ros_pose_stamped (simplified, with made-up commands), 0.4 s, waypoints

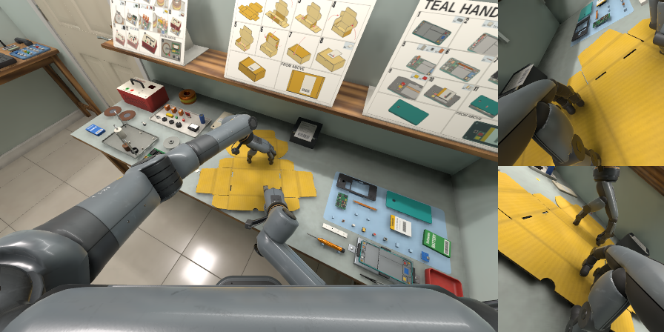R 411 -75 807, 14 -2 -99, 99 -3 14, 29, tips 17 15 108, 27 78 109, 6 44 75, -13 40 67. L 617 -48 818, 0 0 -100, -4 100 0, 75, tips 16 -2 123, 28 -95 125, 6 -92 123, -17 -94 121. Base. Head 0 54. Camera 116 1 1470, 59 0 -81, 0 -100 0
right_pose: {position: {x: 0.4111, y: -0.0752, z: 0.8072}, orientation: {x: 0.715, y: 0.696, z: 0.044, w: 0.058}}
right_gripper: {position: 0.0293}
right_thumb: {thumb_x: 0.0173, thumb_y: 0.0150, thumb_z: 0.1077}
right_index: {index_x: 0.0268, index_y: 0.0779, index_z: 0.1088}
right_middle: {middle_x: 0.0056, middle_y: 0.0435, middle_z: 0.0751}
right_ring: {ring_x: -0.0131, ring_y: 0.0404, ring_z: 0.0671}
left_pose: {position: {x: 0.6172, y: -0.0482, z: 0.8177}, orientation: {x: -0.021, y: 1.000, z: 0.001, w: 0.001}}
left_gripper: {position: 0.0750}
left_thumb: {thumb_x: 0.0163, thumb_y: -0.0018, thumb_z: 0.1233}
left_index: {index_x: 0.0280, index_y: -0.0948, index_z: 0.1247}
left_middle: {middle_x: 0.0056, middle_y: -0.0918, middle_z: 0.1233}
left_ring: {ring_x: -0.0168, ring_y: -0.0944, ring_z: 0.1210}
base: {forward: 0.0000, left: 0.0000, turn_left: 0.000}
head: {pan: 0.000, tilt: 0.949}

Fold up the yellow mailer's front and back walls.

right_pose: {position: {x: 0.4211, y: -0.0752, z: 0.8232}, orientation: {x: 0.716, y: 0.697, z: 0.026, w: 0.036}}
right_gripper: {position: 0.0267}
right_thumb: {thumb_x: 0.0170, thumb_y: 0.0161, thumb_z: 0.1069}
right_index: {index_x: 0.0268, index_y: 0.0769, index_z: 0.1088}
right_middle: {middle_x: 0.0056, middle_y: 0.0435, middle_z: 0.0747}
right_ring: {ring_x: -0.0131, ring_y: 0.0396, ring_z: 0.0666}
left_pose: {position: {x: 0.6146, y: -0.0445, z: 0.8003}, orientation: {x: -0.019, y: 1.000, z: 0.017, w: -0.003}}
left_gripper: {position: 0.0757}
left_thumb: {thumb_x: 0.0166, thumb_y: -0.0016, thumb_z: 0.1240}
left_index: {index_x: 0.0279, index_y: -0.0928, index_z: 0.1252}
left_middle: {middle_x: 0.0056, middle_y: -0.0931, middle_z: 0.1247}
left_ring: {ring_x: -0.0170, ring_y: -0.0941, ring_z: 0.1210}
base: {forward: 0.0002, left: 0.0000, turn_left: 0.000}
head: {pan: 0.001, tilt: 0.945}
